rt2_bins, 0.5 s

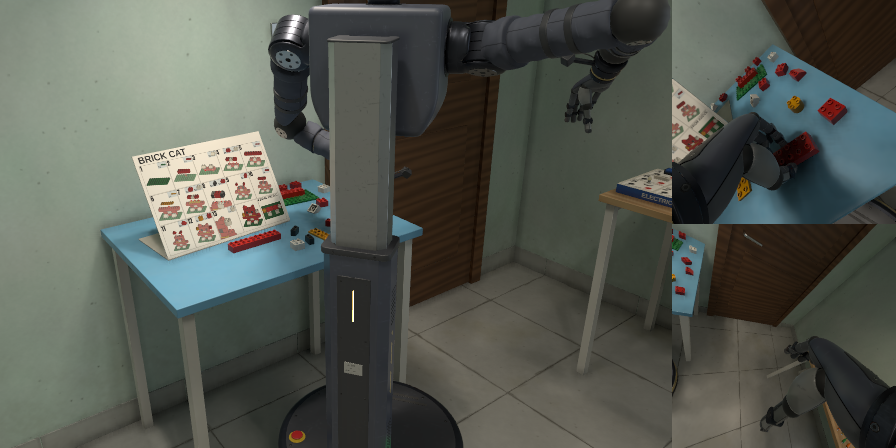R 291 -451 373, 0 0 -100, 94 34 0, 96, tips 15 -12 123, 21 106 124, 4 106 125, -13 107 122, -28 104 102. L 296 108 27, 0 0 -100, -65 -76 0, 14, tips 16 -27 124, 16 -68 125, 7 -45 63, -10 -43 56, -22 -42 51. Base. Camera -1300 -342 722, 87 30 -39, 32 -95 -1

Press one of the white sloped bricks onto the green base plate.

0 128 128 128 128 128 128 0 128 128 128 128 128 128 128 128 128 128 128 128 128 128 128 128 128 123 128 128 128 255 128 128 128 128 128 128 128 128 128 128 128 128 128 128 128 128 128 128
